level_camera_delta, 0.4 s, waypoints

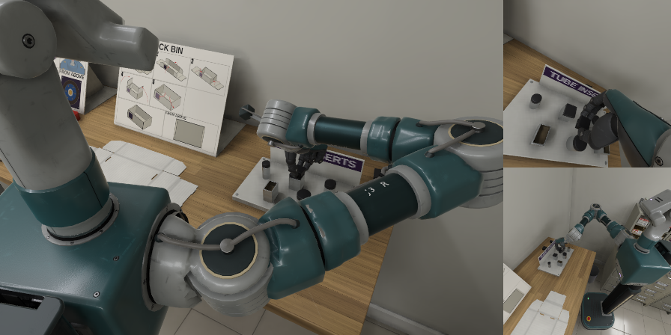R 91 585 651, -1 100 1, 66 0 75, 20, tips 15 29 124, 23 63 125, 7 64 125, -10 42 56, -22 42 51. Base. Camera 1567, -3 66 75, 100 4 0

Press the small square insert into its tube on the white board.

R571506438499479499485t503528489i498484494m499487495r500499501l500500500 B500500500
